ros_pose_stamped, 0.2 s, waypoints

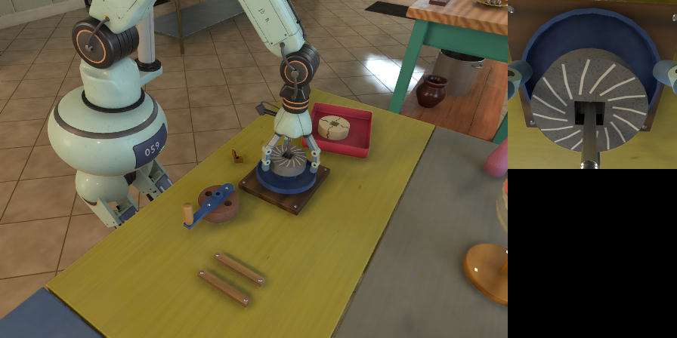R 466 44 78, -1 0 -100, 58 81 -1, 121, tips 0 -68 147, 59 34 147, -60 34 147. Base. Camera 679 -655 638, -31 70 -64, 90 43 3
pose: {position: {x: 0.4657, y: 0.0438, z: 0.0784}, orientation: {x: -0.306, y: -0.952, z: 0.002, w: 0.004}}
gripper: {position: 0.1209}
thumb: {thumb_x: 0.0000, thumb_y: -0.0682, thumb_z: 0.1469}
index: {index_x: 0.0593, index_y: 0.0341, index_z: 0.1468}
middle: {middle_x: -0.0597, middle_y: 0.0342, middle_z: 0.1470}
base: {forward: 0.0000, left: 0.0000, turn_left: 0.000}

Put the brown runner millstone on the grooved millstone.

pose: {position: {x: 0.4657, y: 0.0438, z: 0.0904}, orientation: {x: -0.306, y: -0.952, z: 0.002, w: 0.004}}
index: {index_x: 0.0592, index_y: 0.0341, index_z: 0.1469}
middle: {middle_x: -0.0600, middle_y: 0.0342, middle_z: 0.1466}
base: {forward: -0.0001, left: -0.0001, turn_left: 0.000}
